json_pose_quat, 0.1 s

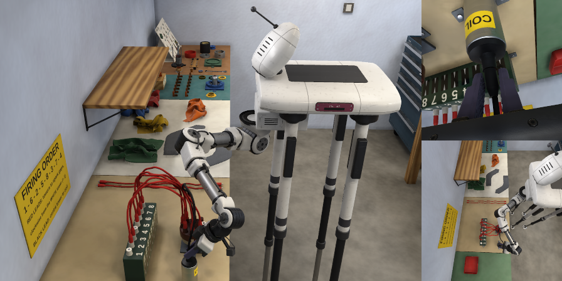R 473 522 142, 63 -11 -77, 17 99 0, 20. Base. Camera 344 1630 1202, 4 -87 -49, -100 -5 0
{"arm": {"position": [0.473, 0.522, 0.142], "rotation": [0.338, 0.081, 0.937, -0.028], "gripper": 0.020}, "base": [0.000, 0.000, 0.000]}

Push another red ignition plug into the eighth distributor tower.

{"arm": {"position": [0.450, 0.525, 0.155], "rotation": [0.329, 0.077, 0.941, -0.026], "gripper": 0.028}}
